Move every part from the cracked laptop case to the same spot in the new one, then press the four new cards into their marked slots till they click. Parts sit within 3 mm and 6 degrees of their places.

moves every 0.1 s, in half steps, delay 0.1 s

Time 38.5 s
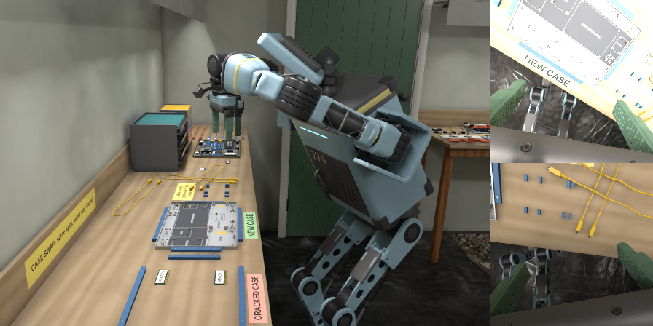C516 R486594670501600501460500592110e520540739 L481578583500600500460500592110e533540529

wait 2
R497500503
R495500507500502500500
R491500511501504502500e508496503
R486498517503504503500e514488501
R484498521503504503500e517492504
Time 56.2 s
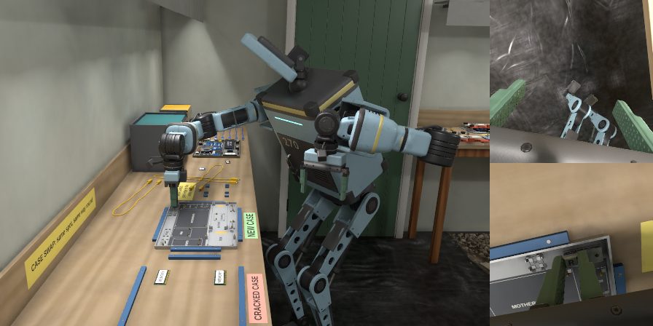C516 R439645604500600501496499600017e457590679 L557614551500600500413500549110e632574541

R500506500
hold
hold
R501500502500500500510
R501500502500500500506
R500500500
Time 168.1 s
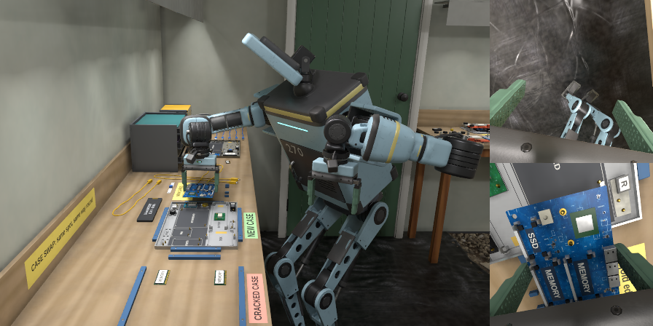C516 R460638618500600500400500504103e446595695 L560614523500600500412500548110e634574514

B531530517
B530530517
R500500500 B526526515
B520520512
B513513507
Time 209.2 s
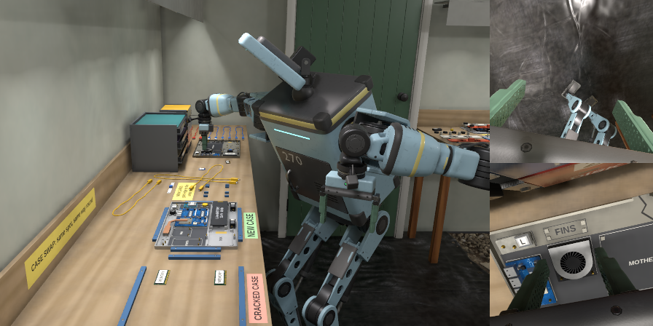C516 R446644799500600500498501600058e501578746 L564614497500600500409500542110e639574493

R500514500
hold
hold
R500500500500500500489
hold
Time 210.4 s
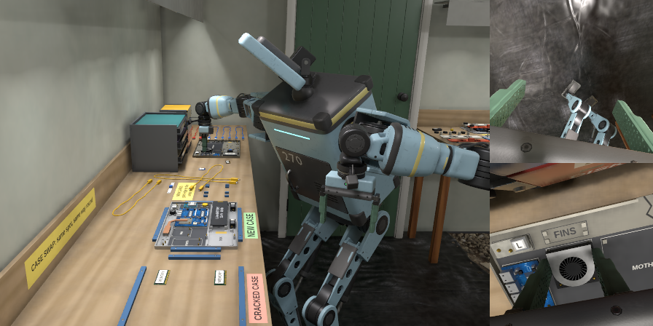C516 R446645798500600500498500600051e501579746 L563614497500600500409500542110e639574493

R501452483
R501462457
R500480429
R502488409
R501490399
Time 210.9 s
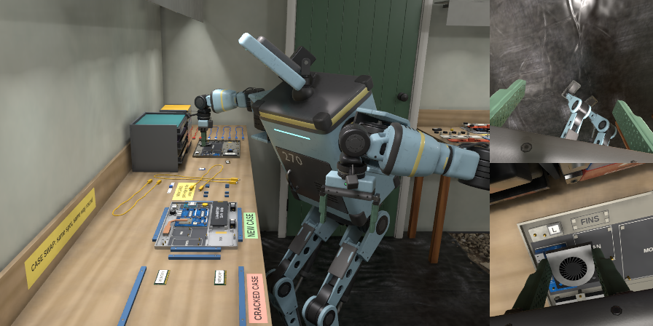C516 R446636787500600500498500600051e510572748 L564614497500600500409500542110e639574493

R500490392498500501500
R499490391
R500492392
R499494391e517492499
R499494391e510496499
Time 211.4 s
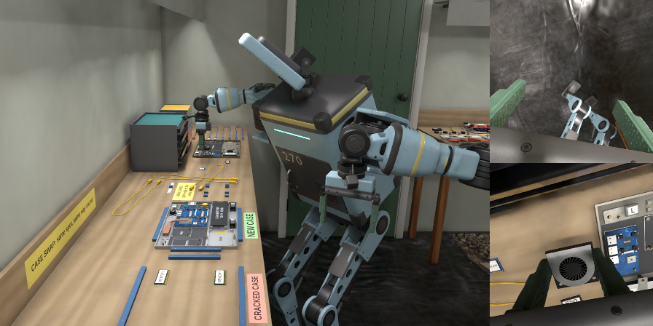C516 R447634758500600500498500600051e522567748 L564614497500600500409500542110e639574493

R499492391e502492499
R502494391e494492500
R500494392e484498500
R499494393e477500501
R500496392e469500500
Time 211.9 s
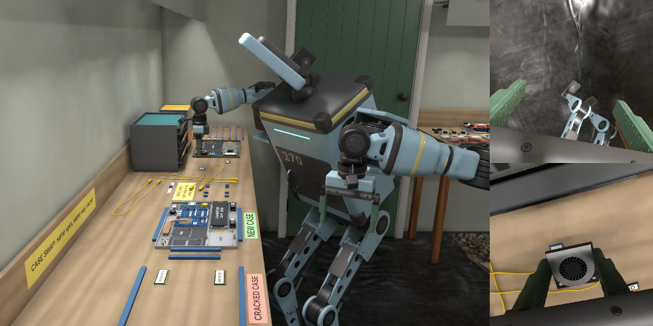C516 R447632728500600500498500600051e522565747 L564614497500600500409500542110e639574493

R500496392e460498500
R502496391e452502499
R500496392e438510495
R500498392
R500498392
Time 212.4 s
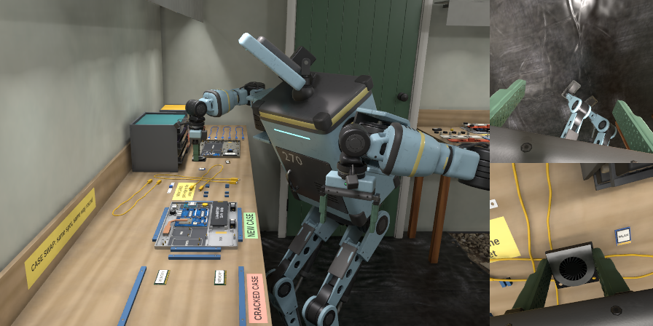C516 R447631699500600501498499600051e509565747 L564614497500600500409500542110e639574493

R500498392
R500498392
R502500391499498498500
R502500391
R500500392
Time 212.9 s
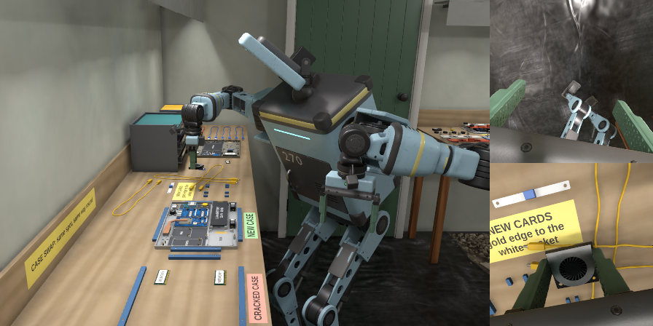C516 R448630669500600501497499600051e484569740 L564614497500600500409500542110e639574493

R500500392
R501500394
R503502392
R500502392e418526407
R501502394
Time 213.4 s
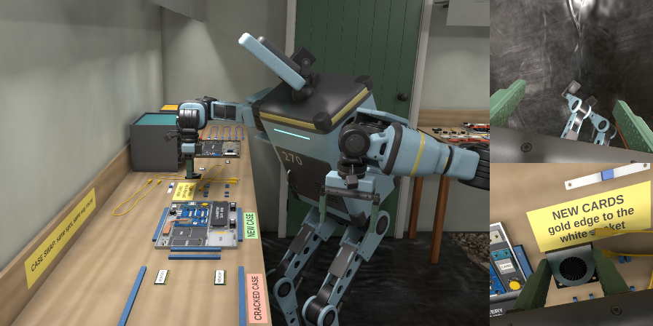C516 R448630640501600501497499600051e456579719 L564614497500600500409500542110e639574493

R501502394
R501504394
R500504392
R500504392e468510391
R501506394e476504395
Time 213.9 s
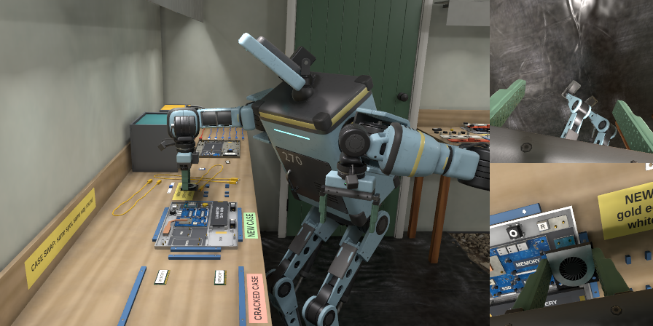C516 R448631611500600501497499600051e440585689 L563614497500600500409500542110e639574493

R503506395
R501506394
R501506394
R501508394
R501508394
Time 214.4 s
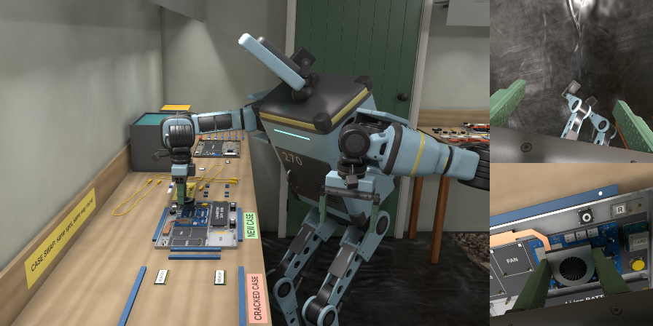C516 R449633581500600501497499600051e437587659 L563614497500600500409500542110e639574493

R500508398
R500514411
R500522432e520500441
R499526462
R499522483
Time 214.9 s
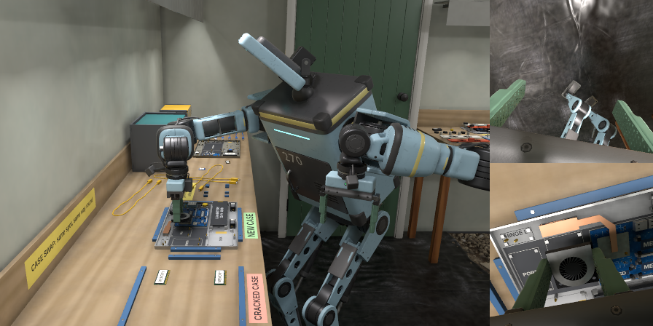C516 R449637558500600501497499600051e442588635 L564614497500600500409500542110e639574493

R499518496
hold
hold
R500500503
R498508501
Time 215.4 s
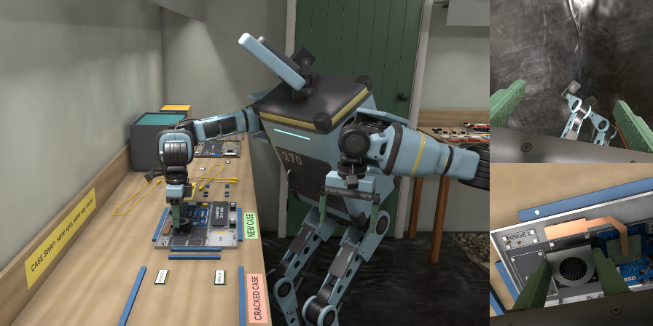C516 R449640557500600501497499600051e443589633 L564614497500600500409500542110e639574493

R500518500
R500522500
R500518500
R500514500500498500500
R500514500
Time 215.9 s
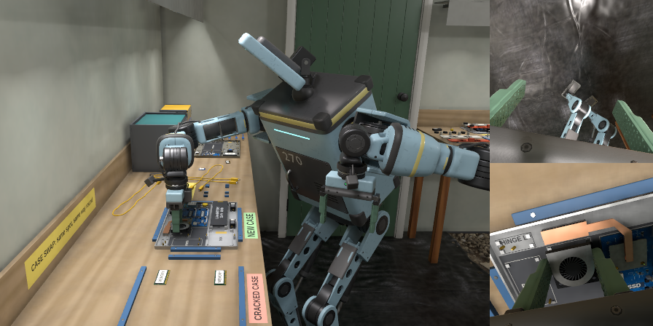C516 R449645557500600501497499600051e443591633 L564614497500600500409500542110e639574493

R500512500
R500510500
hold
hold
R500502500500500500510
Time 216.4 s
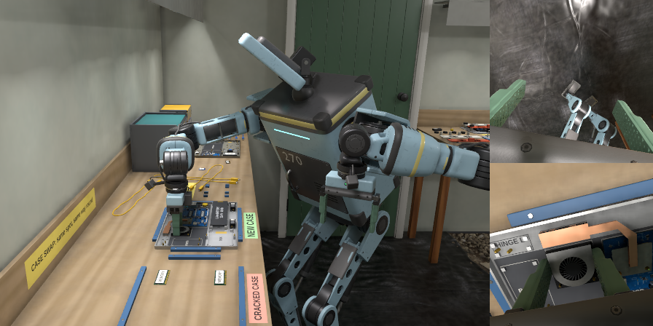C516 R449647557500600501496499600051e444592633 L564614497500600500409500542110e639574493

R500502500500500500507
R500500500
hold
R500496500
R500488500
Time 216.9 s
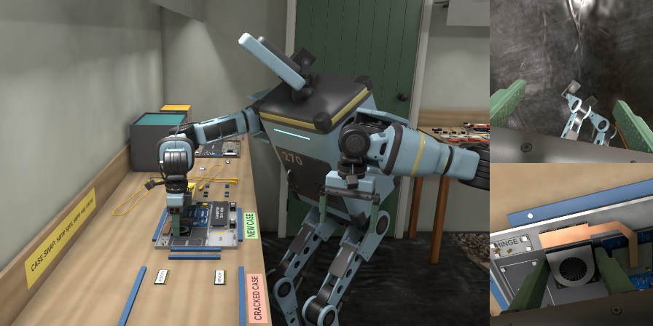C516 R449647557500600501496499600058e444593633 L564614497500600500409500542110e639574493

R498476501
R500460506
R501450517500498500500
R502460551500490500500
R500478587502482499500e474490580
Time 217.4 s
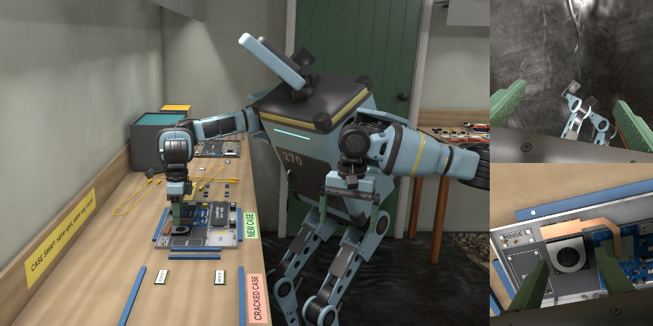C516 R449638560500600500494500600058e442589635 L564614497500600500409500542110e639574493

R500488605502478499500e474490599
R501490609500478500500e480492603
R503490608500478500500e489496604
R503490608502478499500e496492606
R503492611502478499500
